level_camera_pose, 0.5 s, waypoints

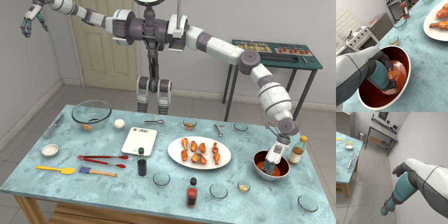R -861 611 1648, 0 100 -1, -54 -1 -84, 119, tips 21 -14 152, 30 130 154, 6 130 155. L 561 1035 868, 0 100 1, 52 -1 85, 33, tips 21 -30 153, 30 -84 154, 6 -83 154. Base. Camera 1060, 2 61 79, 100 -3 0
R285653662500600499446499416119t500500500i500500500m500500500 L640759467500600501552499585033t500500500i500500500m500500500 B500500500

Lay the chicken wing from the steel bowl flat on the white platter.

L641758468500600501552499585017t501488498i500506499m500503499
